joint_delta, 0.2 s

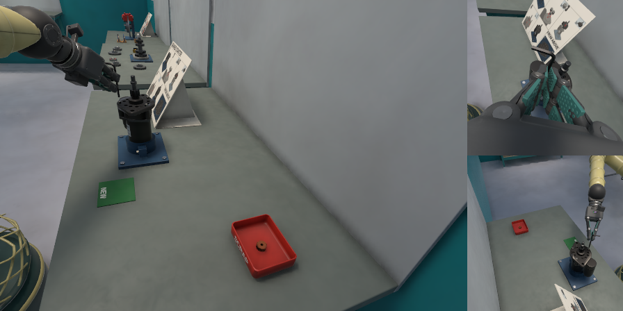R joints 152 65 36 127 -71 -27 2, 674 -212 244, 55 60 -58, 74 -67 0, 5. Torso joints 479. Base. Camera 608 -959 464, 47 70 -53, 86 -50 9

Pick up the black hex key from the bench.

R499498497502496504502495 B500500500
